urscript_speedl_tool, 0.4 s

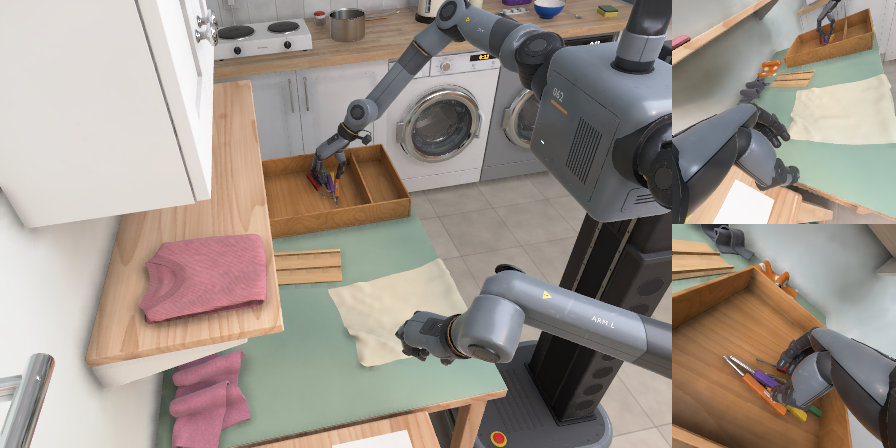R -53 815 1208, 1 100 0, -99 1 -15, 27, tips 17 25 124, 25 68 125, 6 68 124, -15 69 121. L 136 720 500, 11 98 13, 79 -1 -61, 40, tips 17 -19 123, 26 -75 125, 6 -75 125, -13 -40 67. Base. Camera 1699, -3 64 77, 100 5 0

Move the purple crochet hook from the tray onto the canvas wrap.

speedl(in_tool([0.000, 0.001, 0.009, 0.00, 0.00, 0.00]), a=5) # right
rq_move(185) # right
set_thumb([0.000, 0.000, 0.000]) # right
set_index([0.000, 0.000, 0.000]) # right
set_middle([0.000, 0.000, 0.000]) # right
set_ring([0.000, 0.000, 0.000]) # right
speedl(in_tool([-0.005, 0.011, -0.005, 0.00, 0.00, 0.05]), a=5) # left
rq_move(149) # left
set_thumb([0.000, 0.000, 0.000]) # left
set_index([0.000, 0.000, 0.000]) # left
set_middle([0.000, 0.000, 0.000]) # left
set_ring([0.000, 0.000, 0.000]) # left
set_base([0.000, 0.000, 0.000])
